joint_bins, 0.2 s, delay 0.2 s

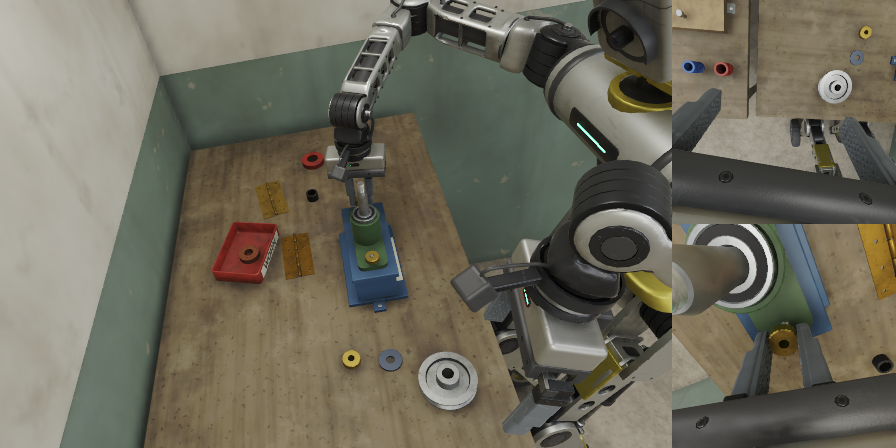R joints 103 55 -111 109 -85 76 -20, 423 -235 914, 1 3 -100, 95 -31 -1, 24. L joints -12 119 40 109 -60 88 -160, 387 310 1168, 27 -7 -96, -26 -96 0, 110. Torso joints 391. Base. Camera 542 541 1648, -5 -70 -71, -97 21 -14

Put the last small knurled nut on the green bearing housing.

125 127 127 127 125 125 128 0 128 128 128 128 128 128 128 255 128 128 128 128
